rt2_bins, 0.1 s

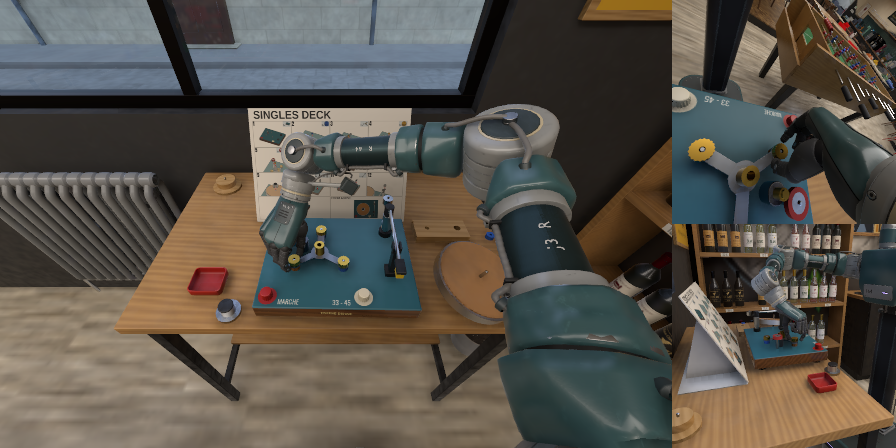R 491 -26 882, 0 0 -100, -73 68 0, 17, tips 15 25 124, 15 69 125, 6 44 74, -10 40 66, -22 39 59. Base. Camera 132 -24 1345, 68 -18 -71, -26 -97 0

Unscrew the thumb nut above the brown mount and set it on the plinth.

0 128 128 128 128 128 128 225 128 129 128 128 128 128 128 128 128 128 128 128 128 128 128 128 128 128
